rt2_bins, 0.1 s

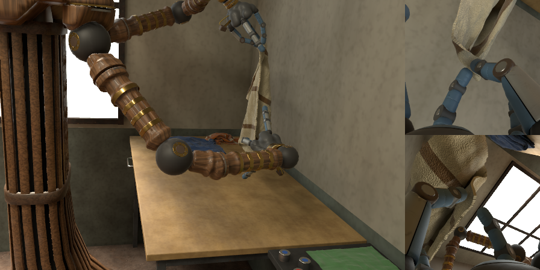R 725 -105 1061, -3 99 -10, -97 -1 24, 30, tips 0 -25 179, 146 0 157, 0 24 179, -144 0 159. L 738 -26 1459, 67 -6 -74, -69 32 -65, 2, tips 0 9 179, 116 0 177, 1 -13 180, -115 0 177. Base. Camera 133 -1509 1484, 25 93 -26, 97 -24 7

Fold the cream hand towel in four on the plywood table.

0 128 131 128 128 128 128 216 128 128 128 128 128 128 128 128 128 128 128 128 128 128 128 128 128 128 255 128 128 128 128 128 128 128 128 128 128 128 128 128 128 128
